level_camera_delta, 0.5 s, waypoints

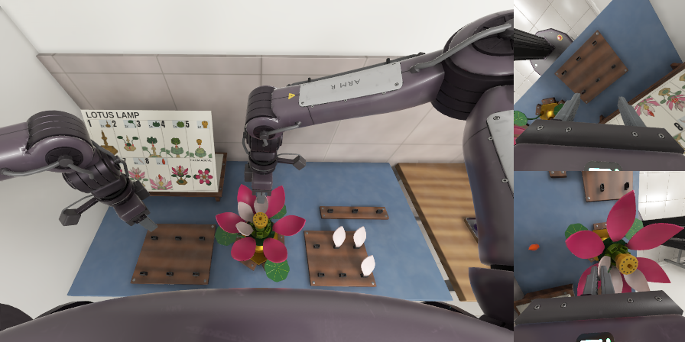R 13 517 277, -2 98 -19, -4 -19 -98, 6. L -297 508 217, 0 100 0, -68 0 73, 70. Base. Head 0 54. Camera 740, 0 81 58, 100 0 0

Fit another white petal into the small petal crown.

R501503500500500500518 L500500500 B500500500 E500500
